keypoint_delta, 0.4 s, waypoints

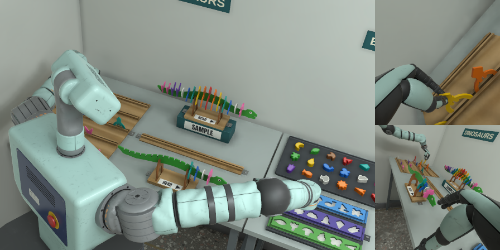R 291 1182 1043, -45 89 2, -29 -17 94, 81, tips 13 -10 103, 18 89 104, 3 90 105. L -300 1251 1684, 0 100 1, -41 0 -91, 0, tips 13 -32 104, 14 -45 105, 6 -37 56. Base. Camera 1354, 5 65 76, 100 -7 0

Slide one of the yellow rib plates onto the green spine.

R500500500500500500500500500t500500500i500500500 L554455438495499502503499498t500496499i501504499m500500500 B500500500
